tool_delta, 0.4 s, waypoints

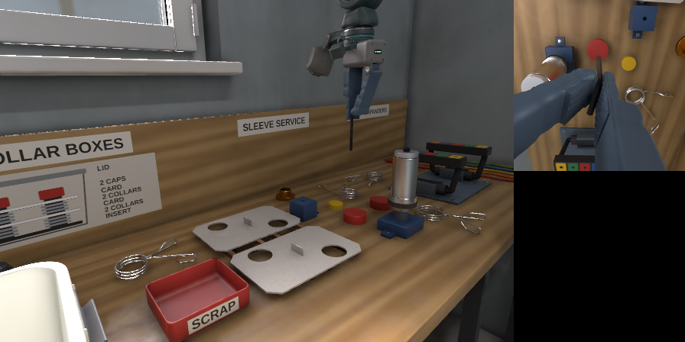R 219 56 687, -1 100 0, -38 0 93, 5. Camera 1099, -1 25 97, 100 4 0

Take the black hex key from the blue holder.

R438436462500499524495
